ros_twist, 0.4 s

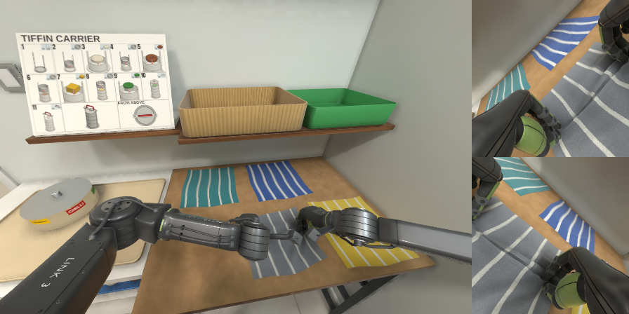R 378 -301 793, 1 0 -100, 99 12 1, 0, tips 16 43 122, 22 56 122, 4 49 124, -9 40 62, -21 39 55. L 381 -109 795, 2 0 -100, -99 15 -2, 0, tips 16 -33 123, 24 -45 124, 6 -43 123, -10 -43 56, -22 -41 51. Base. Head -9 34. Camera 107 -15 1325, 82 -12 -57, -15 -99 0

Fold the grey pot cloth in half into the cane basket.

right_twist: {linear: {x: 0.000, y: 0.000, z: -0.001}, angular: {x: 0.00, y: -0.01, z: 0.00}}
right_gripper: {position: 0.000}
right_thumb: {thumb_x: 0.000, thumb_y: 0.003, thumb_z: 0.000}
right_index: {index_x: -0.001, index_y: -0.004, index_z: 0.001}
right_middle: {middle_x: -0.002, middle_y: -0.006, middle_z: -0.002}
right_ring: {ring_x: -0.001, ring_y: 0.002, ring_z: -0.010}
right_little: {little_x: -0.002, little_y: 0.001, little_z: -0.007}
left_twist: {linear: {x: -0.001, y: 0.000, z: 0.000}, angular: {x: 0.00, y: 0.00, z: 0.00}}
left_gripper: {position: 0.000}
left_thumb: {thumb_x: 0.000, thumb_y: 0.000, thumb_z: 0.000}
left_index: {index_x: 0.000, index_y: 0.000, index_z: 0.000}
left_middle: {middle_x: 0.000, middle_y: 0.000, middle_z: 0.000}
left_ring: {ring_x: 0.000, ring_y: 0.000, ring_z: 0.000}
left_little: {little_x: 0.000, little_y: 0.000, little_z: 0.000}
cmd_vel: {linear: {x: 0.000, y: 0.000}, angular: {z: 0.000}}
head: {pan: 0.00, tilt: 0.00}
